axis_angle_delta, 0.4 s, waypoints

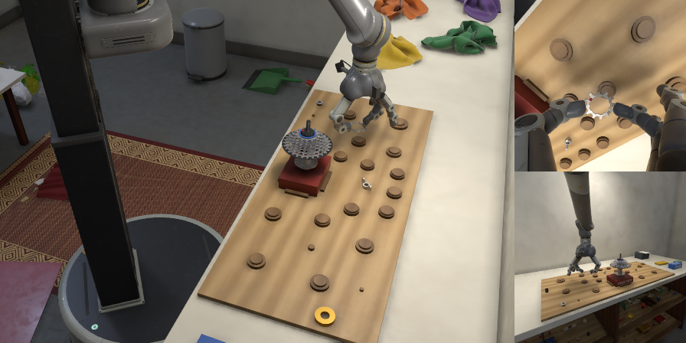R 614 -170 76, 1 0 -100, 98 22 1, 41, tips 0 -34 158, 30 100 173, 0 30 160, -30 100 173. Base. Camera 22 -1267 924, 21 74 -64, 96 -28 -1

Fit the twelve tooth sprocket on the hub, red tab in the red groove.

position: -9.5 -5.0 9.7; rotation: 0.04 0.06 -1.00 6.1; gripper: 2.7; thumb: 0.0 0.3 -0.1; index: 0.0 0.0 0.0; middle: 0.0 -0.5 -0.1; ring: 0.0 0.0 0.0
base: 0.0 0.0 0.0
